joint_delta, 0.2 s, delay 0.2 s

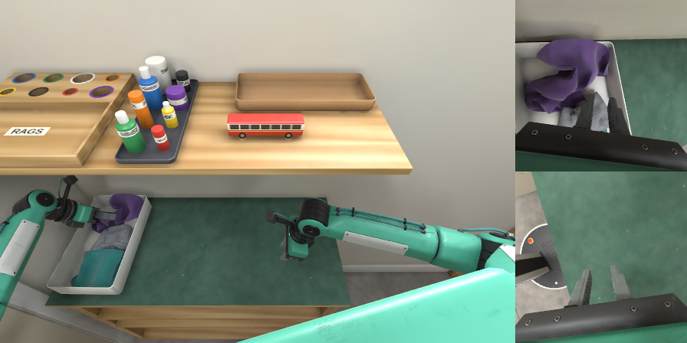R joints 24 48 -59 117 48 -72 -13, 420 -176 968, 8 25 -97, 94 -33 0, 31. L joints 31 34 -24 64 70 -70 -36, 684 362 963, 27 -48 -84, -57 -78 27, 22. Torso joints 900. Base. Camera 132 -18 1689, 64 -16 -75, -24 -97 0

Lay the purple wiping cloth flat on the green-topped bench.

L514423562343598546405501 B500500500
